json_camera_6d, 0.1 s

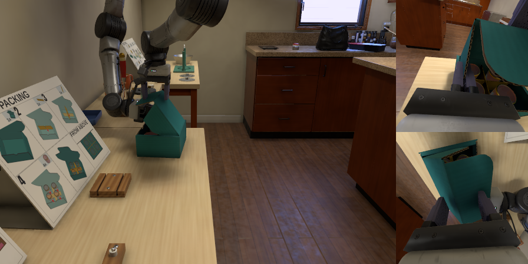R -143 -125 1099, -2 94 35, -100 -5 6, 62. L -142 -74 1201, 99 15 -4, -9 35 -93, 2. Base. Camera 1256, 1 -94 -35
{"right": {"position": [-0.143, -0.125, 1.099], "rotation": [-0.072, 0.343, -0.937, -0.997, -0.045, 0.060], "gripper": 0.062}, "left": {"position": [-0.142, -0.074, 1.201], "rotation": [0.123, -0.924, -0.363, -0.093, 0.353, -0.931], "gripper": 0.002}, "base": [0.000, 0.000, 0.000]}

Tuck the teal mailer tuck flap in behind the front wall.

{"right": {"position": [-0.134, -0.103, 1.106], "rotation": [-0.072, 0.350, -0.934, -0.997, -0.028, 0.066], "gripper": 0.063}, "left": {"position": [-0.141, -0.073, 1.201], "rotation": [0.143, -0.921, -0.364, -0.090, 0.354, -0.931], "gripper": 0.000}, "base": [0.000, 0.000, 0.000]}
